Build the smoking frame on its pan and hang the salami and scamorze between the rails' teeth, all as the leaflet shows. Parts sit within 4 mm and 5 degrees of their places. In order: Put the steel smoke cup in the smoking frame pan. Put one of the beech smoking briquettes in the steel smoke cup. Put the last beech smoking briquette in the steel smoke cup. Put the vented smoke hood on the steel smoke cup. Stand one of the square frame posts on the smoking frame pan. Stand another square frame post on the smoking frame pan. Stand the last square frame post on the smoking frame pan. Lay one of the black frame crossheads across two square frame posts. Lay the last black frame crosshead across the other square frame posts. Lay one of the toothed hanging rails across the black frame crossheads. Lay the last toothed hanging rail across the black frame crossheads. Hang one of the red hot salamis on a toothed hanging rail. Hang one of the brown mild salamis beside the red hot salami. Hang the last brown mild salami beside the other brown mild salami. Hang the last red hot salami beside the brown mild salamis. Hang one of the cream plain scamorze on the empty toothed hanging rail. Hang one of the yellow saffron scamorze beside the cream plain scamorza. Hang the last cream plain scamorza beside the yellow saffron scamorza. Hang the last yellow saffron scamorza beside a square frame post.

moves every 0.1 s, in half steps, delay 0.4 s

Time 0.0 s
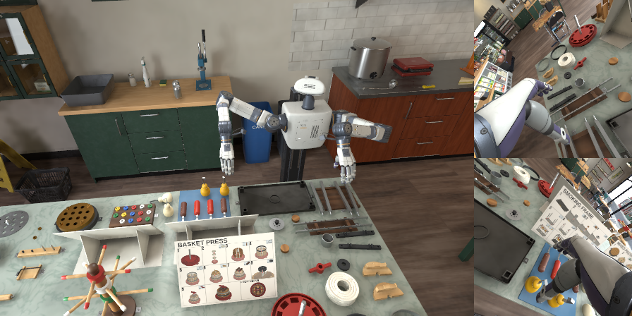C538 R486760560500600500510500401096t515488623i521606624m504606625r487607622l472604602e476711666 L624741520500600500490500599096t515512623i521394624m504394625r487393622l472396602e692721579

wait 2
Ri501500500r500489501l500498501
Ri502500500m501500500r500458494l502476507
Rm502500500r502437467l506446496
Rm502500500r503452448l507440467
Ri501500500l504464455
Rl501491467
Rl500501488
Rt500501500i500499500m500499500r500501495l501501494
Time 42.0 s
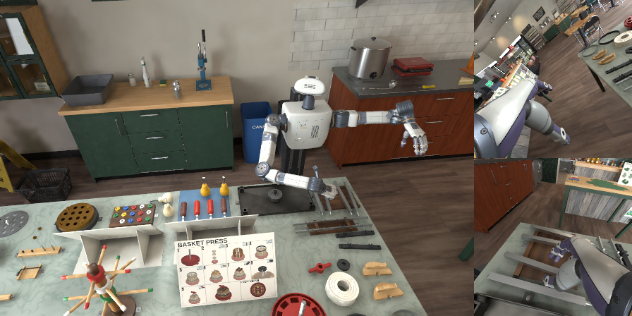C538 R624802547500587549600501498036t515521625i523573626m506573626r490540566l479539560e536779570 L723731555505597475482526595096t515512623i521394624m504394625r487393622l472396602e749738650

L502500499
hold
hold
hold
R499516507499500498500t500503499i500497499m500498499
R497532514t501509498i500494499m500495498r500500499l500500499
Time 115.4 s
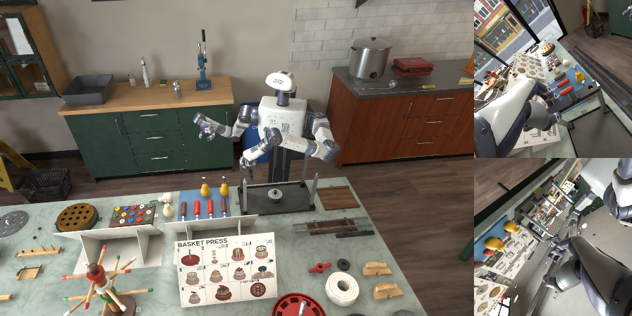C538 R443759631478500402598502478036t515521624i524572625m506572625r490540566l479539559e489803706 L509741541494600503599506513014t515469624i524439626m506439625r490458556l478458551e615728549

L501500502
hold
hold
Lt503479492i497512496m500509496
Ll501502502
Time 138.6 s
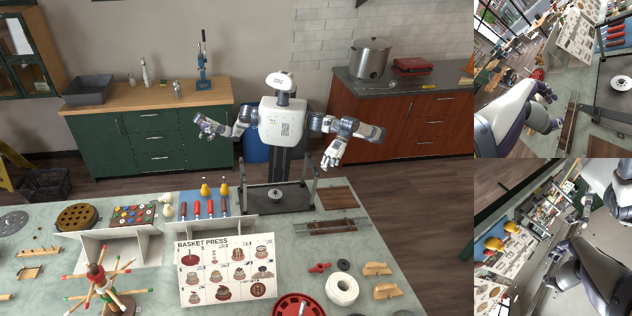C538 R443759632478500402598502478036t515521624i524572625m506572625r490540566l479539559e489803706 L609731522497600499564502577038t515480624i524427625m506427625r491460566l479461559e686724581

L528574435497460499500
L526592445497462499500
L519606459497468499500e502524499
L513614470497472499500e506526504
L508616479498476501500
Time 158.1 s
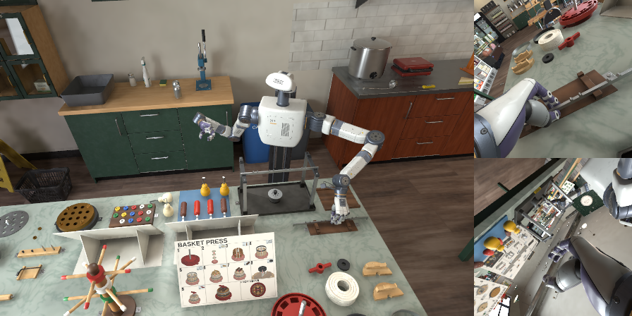C538 R443759632478500402598502478036t515521624i524572625m506572625r490540566l479539559e489803707 L625812504482598493489505599002t515463624i524446626m506446625r490460566l479461559e690738585

Lr500500497l500500498
hold
Lr500499497l500499498
hold
hold
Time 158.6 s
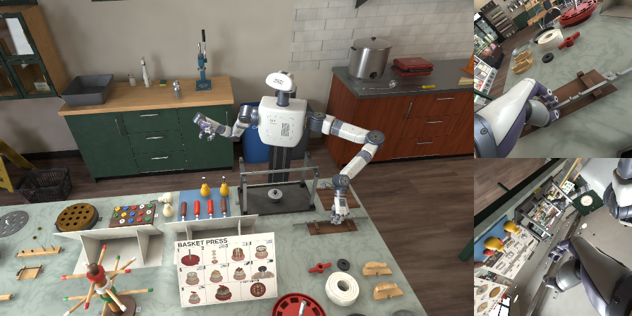C538 R443759632478500402598502478036t515521624i524572625m506572625r490540566l479539559e489803707 L625812504482598493489505599001t515462624i524446626m506446625r491460560l479461555e690738584

Lt501485495r499499499l500499499
L500488500
L498468501
L498452501r500499499l500499499
L498444501
L500456500
L500476500
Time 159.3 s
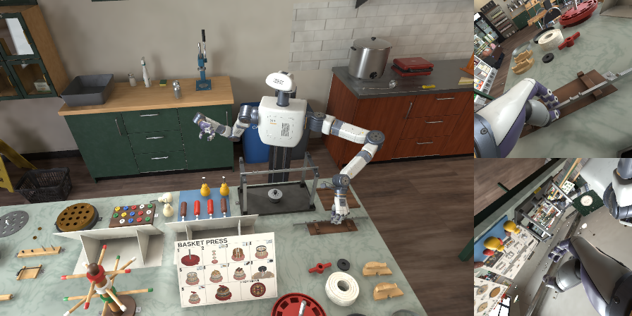C538 R443759631478500402598502478036t515521624i524572625m506572625r490540566l479539559e489803707 L625811504482598493489505599001t515462624i524446626m506446625r490458557l478459552e690738585

hold
hold
hold
Lr500499499l501501501
hold
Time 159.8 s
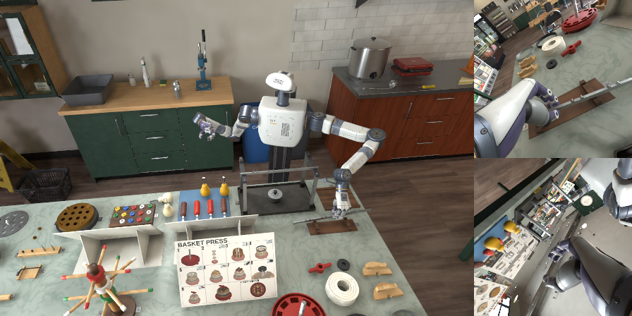C538 R443759632478500402598502478036t515521624i524572625m506572625r490540566l479539559e489803707 L625802504482598493489505599001t514462624i523446626m506446625r490458556l478458551e691736586

hold
Ll501501501
hold
Ll501501501
hold
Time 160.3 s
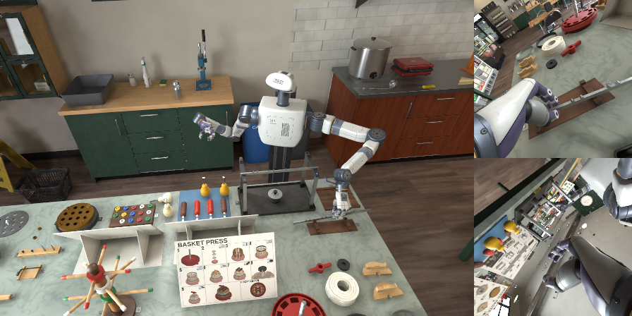C538 R443759631478500402598502478036t515521624i524572625m506572625r490540566l479539559e489803707 L625802504482598493489505599001t514462624i523446626m506446625r490457556l479459552e691736586

hold
hold
L491468495503500507500
L481436491506500515500
L466408493508500518500
L455400502506500519500
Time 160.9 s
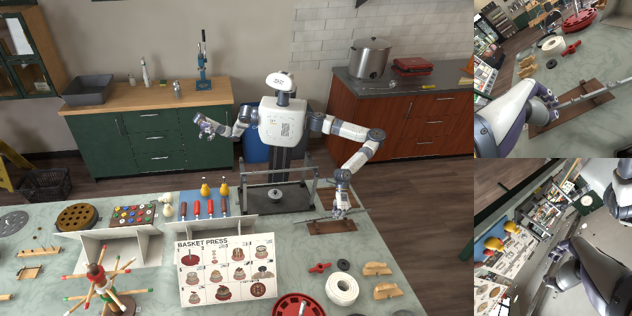C538 R443759631478500402598502478036t515521624i524572625m506572625r490540566l479539559e489803707 L625802504482598493489505599001t514462624i523446626m506446625r490457556l479460552e691736586

L447398513505500515500e492470491
L443400520501500513500
L441402524500500511500
L438404527500502511500
L437408530500502509500
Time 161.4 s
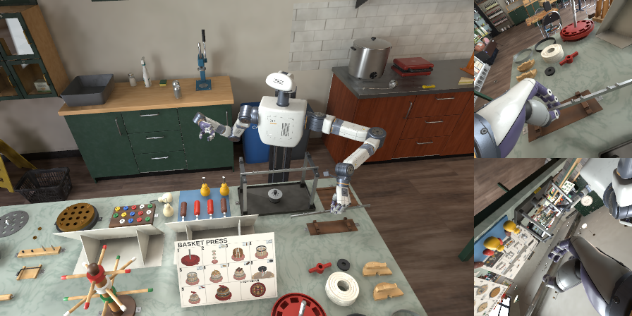C538 R443759631478500402598502478036t515521624i524572625m506572625r490540566l479539559e489803707 L619787503472596497489499599001t514462624i523446626m506446625r490457556l479460552e691733586

L434408533500502509500
L433410536499500507500
L433414541499500507500e472460475
L436426543
L439438546500500504500
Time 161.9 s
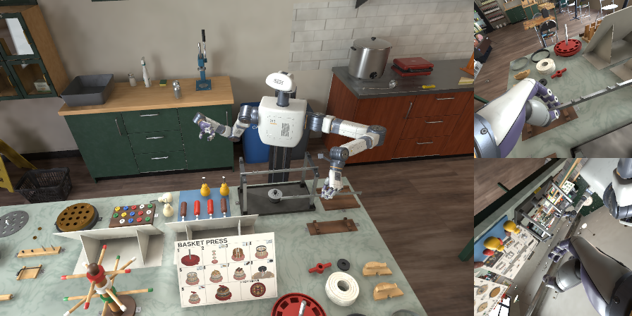C538 R443759631478500402598502478036t515521624i524572625m506572625r490540566l479539559e488803707 L604764509463593498490498599001t514462624i523447626m506446625r490457556l479460552e688727582

L442448547499500503500
L444456551498500501500
L443464555
L441470561497498499500
L443476564497498497500e456456480
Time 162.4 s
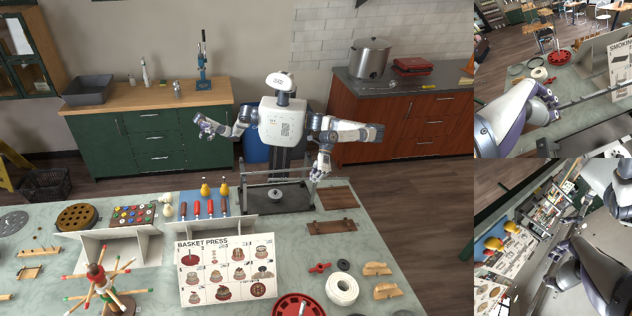C538 R443759632478500402598502478036t515521624i524572625m506572625r490540566l479539559e489803707 L588745519459591497490498599001t514462624i523447626m506446625r490457556l479460552e681719576

L445484568496498495500
L446492572498498495500
L447500573498498495500
L447502573498498495500
L446504576497498493500
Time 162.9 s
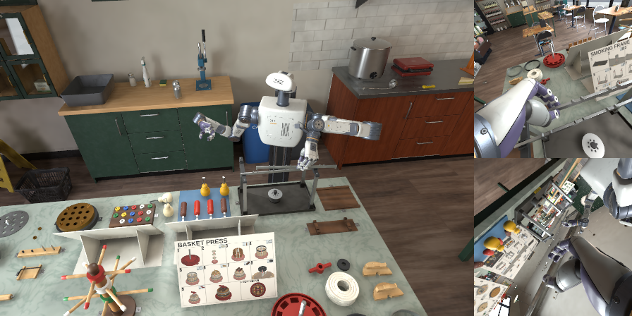C538 R443759631478500402598502478036t515521624i524572625m506572625r490540566l479539559e489803707 L574737532459591495488501599001t514462624i523447626m506446625r490457556l479460552e672710571

L443504580497498493500e415446485
L445508579497498493500e410446489
L459520560e427464493
L473530538498500496500
L491524515
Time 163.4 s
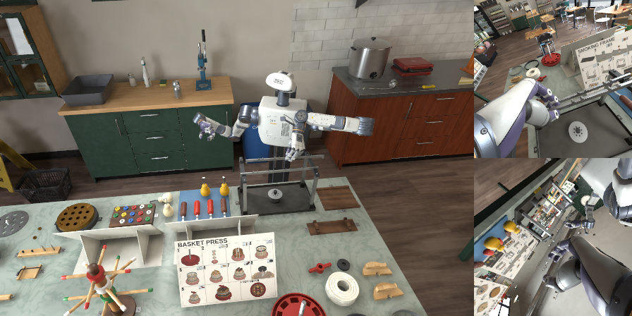C538 R443759631478500402598502478036t515521624i524572625m506572625r490540566l479539559e489803707 L561737550464593491487504599001t514462624i523447626m506446625r490457556l479460552e657700565

L498512505502500499500
hold
L501498502
hold
hold
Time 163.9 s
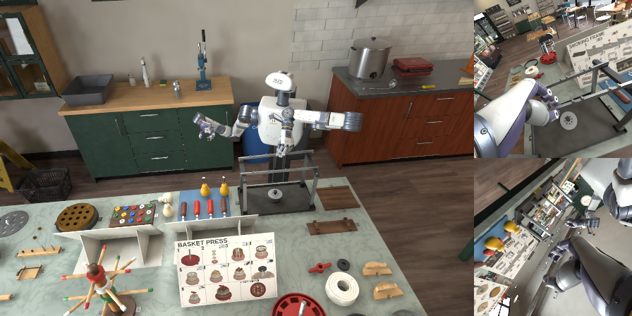C538 R443759632478500402598502478036t515521624i524572625m506572625r490540566l479539559e489803707 L552742562468594489486507599001t514462624i523447626m506446625r490457556l479460552e641693563

hold
L502502499501498506500
L502506499500496511500
L502510499
L502512499500500504500
